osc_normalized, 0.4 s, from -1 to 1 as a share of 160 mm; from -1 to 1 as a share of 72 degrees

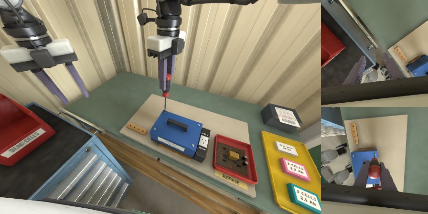R 508 40 263, 0 0 -100, 86 -51 0, 29. L 400 350 256, 0 0 -100, 68 -74 0, 53. Base. Head 8 45. Camera 150 12 497, 70 10 -71, 14 -99 0

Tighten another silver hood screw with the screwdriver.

[-0.012, 0.003, 0.018, -0.001, 0.000, 0.631, 1.00, 0.000, 0.000, 0.000, 0.000, 0.000, 0.000, 0.16, 0.000, 0.000, 0.000, 0.000, 0.000]
